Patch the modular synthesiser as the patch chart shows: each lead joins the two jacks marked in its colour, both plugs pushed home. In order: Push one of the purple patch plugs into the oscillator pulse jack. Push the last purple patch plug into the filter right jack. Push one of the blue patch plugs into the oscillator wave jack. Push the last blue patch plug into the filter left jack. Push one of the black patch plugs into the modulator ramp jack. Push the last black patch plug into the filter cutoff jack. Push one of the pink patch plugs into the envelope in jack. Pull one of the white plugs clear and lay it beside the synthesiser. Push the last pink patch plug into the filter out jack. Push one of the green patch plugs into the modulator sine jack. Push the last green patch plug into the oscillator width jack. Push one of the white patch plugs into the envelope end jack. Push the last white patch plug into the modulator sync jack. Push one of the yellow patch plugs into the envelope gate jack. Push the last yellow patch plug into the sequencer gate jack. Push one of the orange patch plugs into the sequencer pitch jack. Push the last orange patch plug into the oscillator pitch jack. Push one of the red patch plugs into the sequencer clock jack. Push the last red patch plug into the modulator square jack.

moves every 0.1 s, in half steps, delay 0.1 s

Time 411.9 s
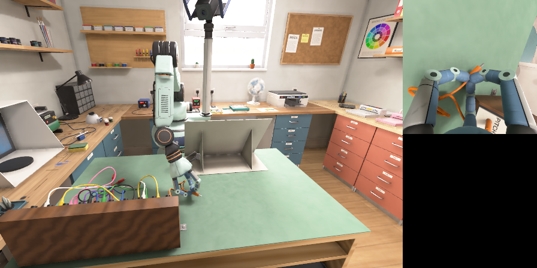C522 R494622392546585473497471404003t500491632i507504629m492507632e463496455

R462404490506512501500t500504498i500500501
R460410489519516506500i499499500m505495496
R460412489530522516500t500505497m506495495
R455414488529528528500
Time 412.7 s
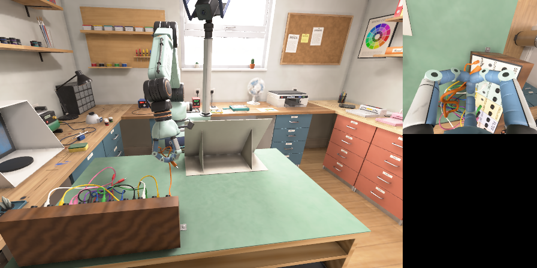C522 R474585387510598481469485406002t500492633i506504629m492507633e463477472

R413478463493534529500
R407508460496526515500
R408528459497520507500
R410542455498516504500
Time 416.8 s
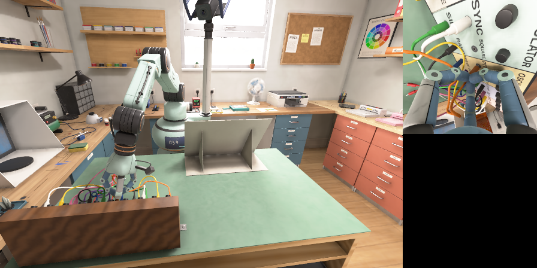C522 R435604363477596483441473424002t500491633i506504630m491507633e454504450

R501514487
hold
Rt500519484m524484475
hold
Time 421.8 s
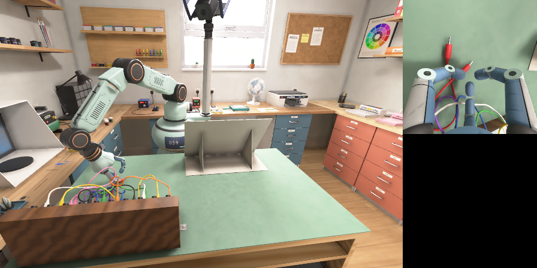C522 R411623416530587538595476481019t500483632i515509632m485508632e422514453

R501526497500486500500t500506497i492495496m508495495
R499524498498490501500t500498501i502501502m499501502
R499524498498494501500t500498502i502501503
R500522500i504502503
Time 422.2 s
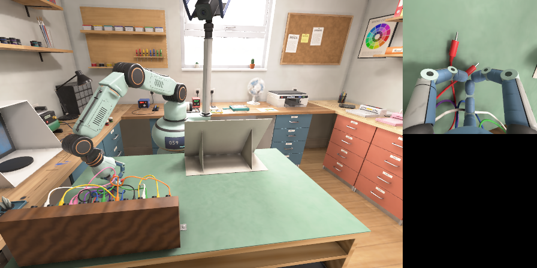C522 R410628416527587541596476489010t500486631i511506630m490506630e423518451

R500520500
R500512500
Rm499500500
hold
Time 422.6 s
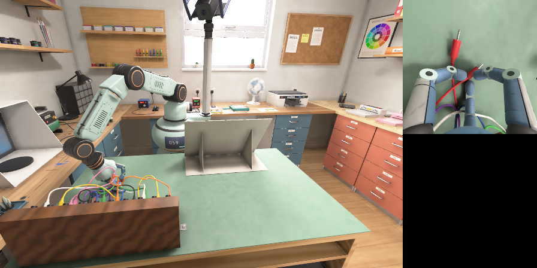C522 R410631416526588541597476490015t500485632i514507632m487508632e423521450

Ri500501501
Rt500504501i496498501m504498500
hold
R503508501t500505500m504498500
Rt500500499i495497500m504497500
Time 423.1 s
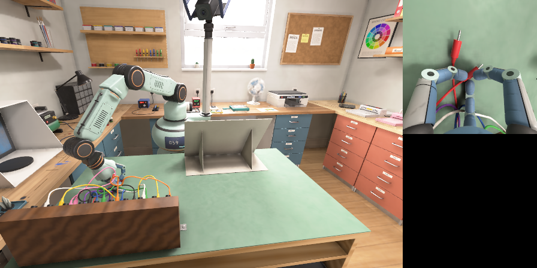C522 R410631416526588541597476490012t500487633i513508633m489506633e423520450

Rm504497500
Rm500500499
Rm500501499
Rt500501500i495498500m500501499
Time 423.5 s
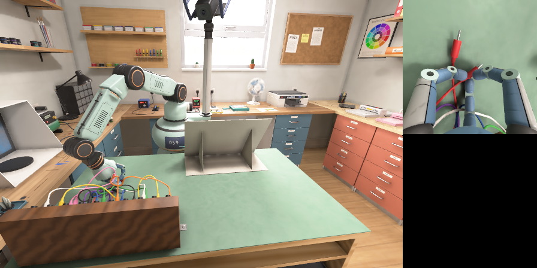C522 R410631416526588541597476490011t500485633i513507633m491505634e423521450

hold
Rt500503498i495498497m504498497
Rt500506496i491496494m508495494
Rt500509495i488494492m511493492
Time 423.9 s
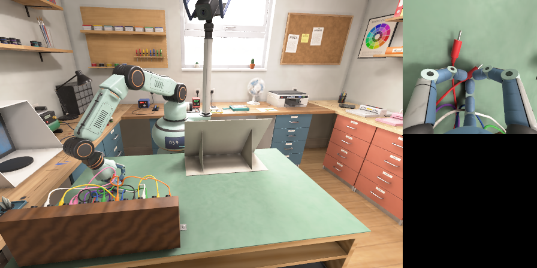C522 R410631416526588541597476490011t500486633i513507633m491506632e423521450

R502508499t500508495
Ri494497498
Rt500507496i495498498m510494493
hold
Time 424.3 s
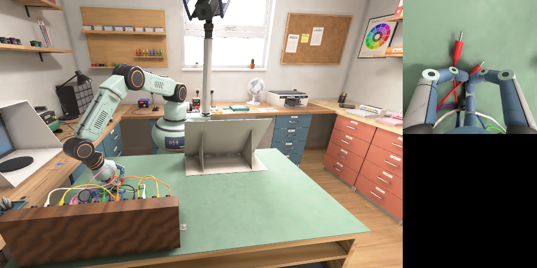C522 R410631416526588541597476490002t500488631i506503628m493505632e423521450

hold
hold
Ri494497498m510493492
hold
hold
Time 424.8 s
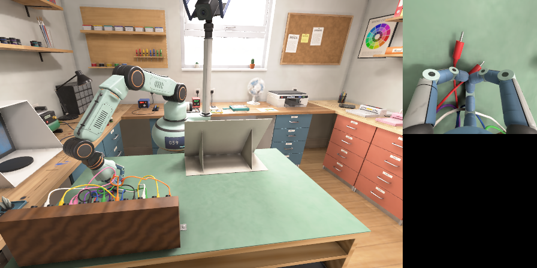C522 R410631416526588540597476490002t500489632i506503628m493505632e423521450

hold
hold
hold
hold
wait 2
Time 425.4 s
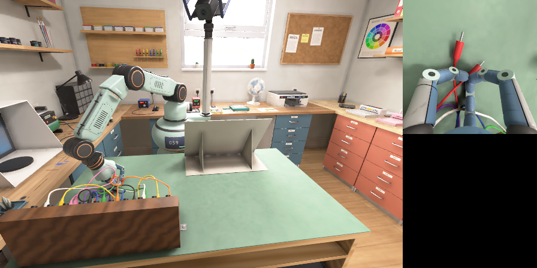C522 R410631416526588541597476490002t500489632i506503628m493505632e423521450

hold
hold
hold
hold
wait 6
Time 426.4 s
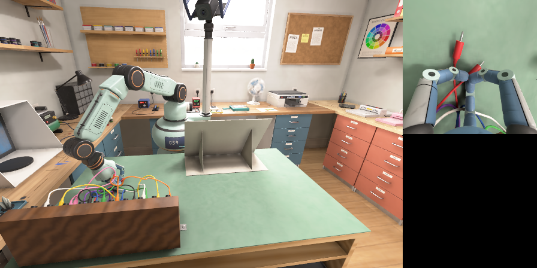C522 R410631416526588541597476490002t500489632i506503628m493505632e423521450

hold
R504504502
R506492508502500499500t500507496i495498498m509494493
R510476518502504499500t500506496i496498498
R516454533497520499500t500505497i497499499m507495495
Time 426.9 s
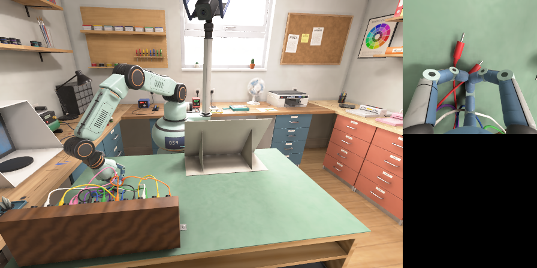C522 R411630417526587541596476489001t500489632i506502629m493505633e423520450

R524440549493538497500t500504498i499500500m506496496
R546442556493548497500
R569452557494550499500i498500499m507496495
R585466556497546499500t500505497i497499499m507495495
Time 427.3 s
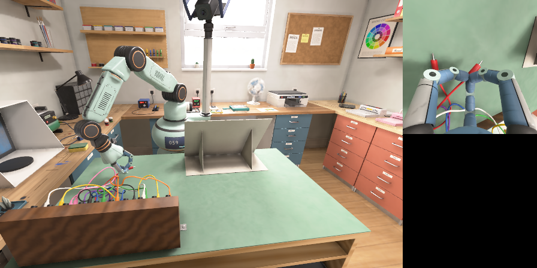C522 R419619427537589528590474464002t500489632i506503629m493505633e424502459

R591476554502538499500m508495494
R589490548507516495500
R583502539510496493500
R565512528511488495500
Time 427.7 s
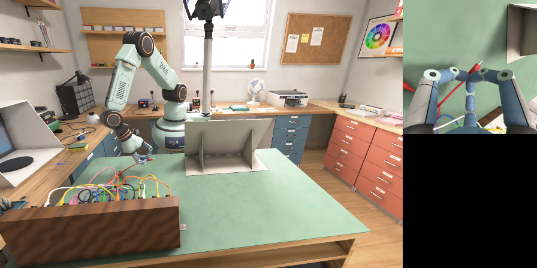C522 R438615438543588521581474447001t500490633i506503630m493505633e432487466

R544514518508490497500m507495495
R521508510503494498500t500504498i498500500m506496496
R507502503
R500500500501500497500
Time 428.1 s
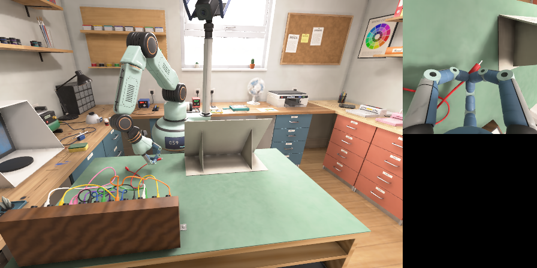C522 R446617441543586528583475451001t500490633i506503630m493505634e437488464

hold
hold
R500484500498502501500
R500466500498504504500
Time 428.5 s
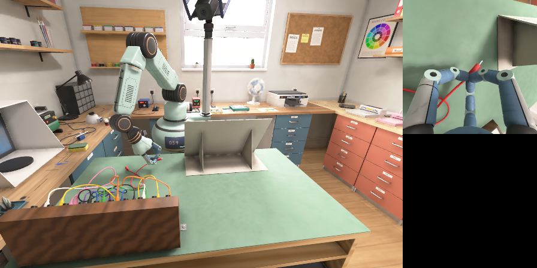C522 R446617441544586528583474451001t500490633i506503630m493505634e436489464

R499442498498512504500
R496424498501522504500
R493408497503530505500
R494400495503536505500t500504497i497499499m507495495
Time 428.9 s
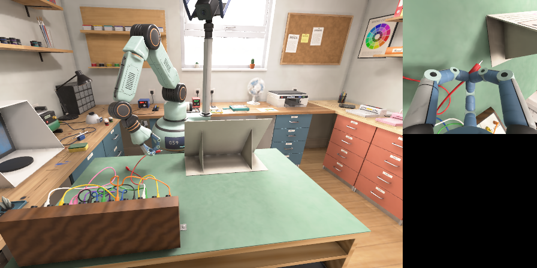C522 R446603441543587522577477441001t500490633i506503630m493505634e439480472

R493396493503540505500i497499498m507494494
R493396493503540505500t500505497i496498498m508494494
R493396490503538505500
R496398488502536503500
